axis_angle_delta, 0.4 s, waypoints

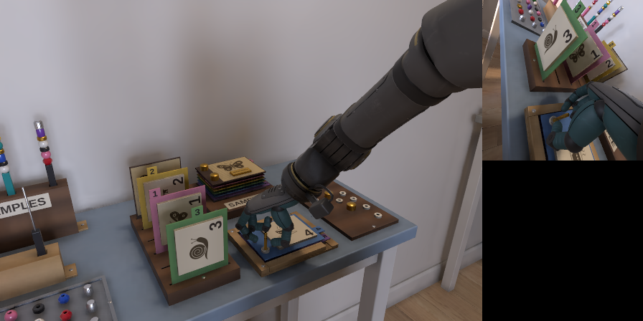R 446 -32 30, 0 0 -100, 82 57 0, 11, tips 14 22 90, 15 55 92, 5 37 57. Base. Camera 48 268 399, 77 -50 -40, -55 -84 -2

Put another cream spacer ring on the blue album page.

position: 0.1 -4.3 2.8; rotation: -0.02 -0.09 -1.00 1.0; gripper: 1.3; thumb: 0.0 -0.1 0.0; index: 0.0 0.1 0.0; middle: 0.0 0.0 0.5
